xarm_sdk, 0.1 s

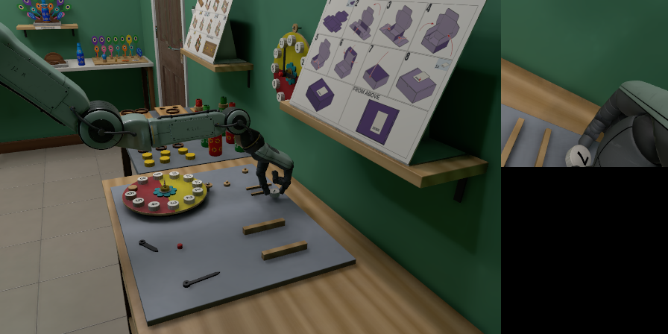R 665 -463 48, 1 -1 -100, 63 -78 1, 13, tips 20 32 149, 21 77 150, 8 52 82, -13 49 72. Base. Camera -303 -932 610, 79 45 -42, 51 -86 2
arm.set_servo_cartesian([664.7, -463.0, 47.9, 179.3, 0.0, 38.9])
arm.set_gripper_position(99)
arm.move_thumb(19.5, 32.5, 148.5)
arm.move_index(20.5, 77.4, 149.7)
arm.move_middle(8.5, 52.5, 81.5)
arm.move_ring(-13.5, 49.1, 72.5)
base.move(0.0, 0.0, 0.0)

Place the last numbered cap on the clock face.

arm.set_servo_cartesian([648.4, -436.2, 61.8, 179.8, 0.2, 46.9])
arm.set_gripper_position(0)
arm.move_thumb(20.4, 45.2, 145.7)
arm.move_index(22.1, 65.5, 146.2)
arm.move_middle(8.5, 52.5, 77.5)
arm.move_ring(-13.5, 50.1, 69.5)
